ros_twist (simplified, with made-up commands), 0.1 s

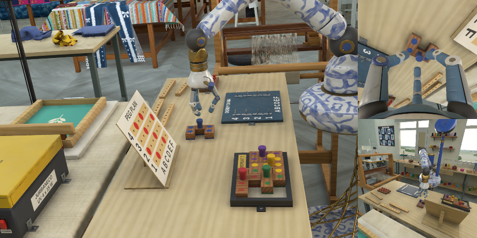R 578 -1 105, 0 0 -100, 97 -25 0, 40, tips 0 -28 147, 24 14 146, -25 14 147. Base. Camera 771 1461 727, -7 -91 -40, -99 12 -10

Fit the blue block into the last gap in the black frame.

twist: {linear: {x: 0.028, y: -0.061, z: -0.057}, angular: {x: 0.00, y: 0.00, z: 0.00}}
gripper: {position: 0.040}
thumb: {thumb_x: 0.000, thumb_y: 0.000, thumb_z: 0.000}
index: {index_x: 0.000, index_y: 0.000, index_z: 0.000}
middle: {middle_x: 0.000, middle_y: 0.000, middle_z: 0.000}
cmd_vel: {linear: {x: 0.000, y: 0.000}, angular: {z: 0.00}}
